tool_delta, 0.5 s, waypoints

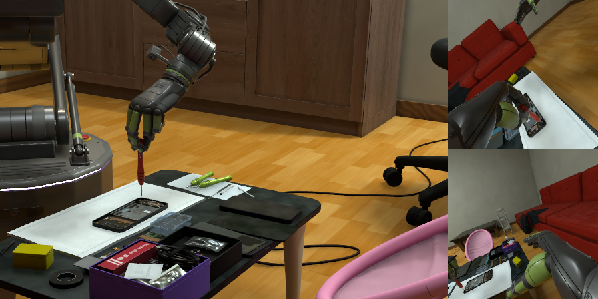R -562 277 1195, 85 50 16, 31 -22 -92, 96, tips 15 -12 123, 21 106 124, 4 106 125, -13 107 122, -28 104 102. L -157 398 1368, -14 99 -4, 63 12 76, 0, tips 14 -40 124, 24 -56 126, 6 -54 125, -11 -43 56, -22 -42 51. Camera 796, 1 28 96, 100 -2 0

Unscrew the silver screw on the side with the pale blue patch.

R500500500 L496497504495509571499t501491497i499507498m500503498r500500500l500500500
